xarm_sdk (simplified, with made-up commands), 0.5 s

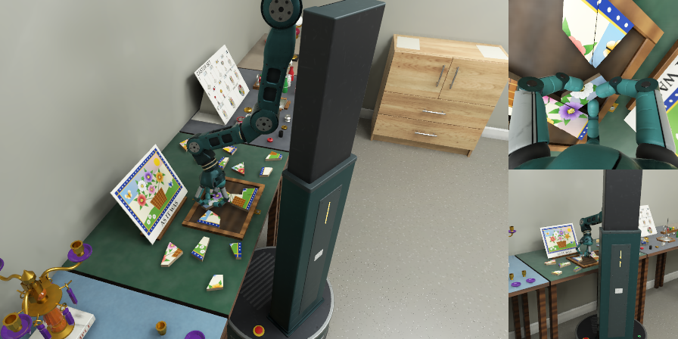R 218 188 18, 0 23 -97, 88 47 10, 26, tips 0 -25 137, 12 7 130, -23 13 137. Base. Camera -591 751 952, 56 -55 -62, -69 -72 2
arm.set_servo_cartesian([218.1, 187.8, 18.0, 173.9, -11.5, 119.4])
arm.set_gripper_position(152)
arm.move_thumb(0.0, -25.2, 136.8)
arm.move_index(11.6, 6.7, 130.5)
arm.move_middle(-22.5, 13.0, 137.0)
base.move(0.0, 0.0, 0.0)

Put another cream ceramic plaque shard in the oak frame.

arm.set_servo_cartesian([218.0, 187.7, 18.1, 173.9, -11.5, 119.4])
arm.set_gripper_position(224)
arm.move_thumb(0.0, -28.9, 136.8)
arm.move_index(22.9, 13.1, 135.9)
arm.move_middle(-25.4, 14.5, 136.9)
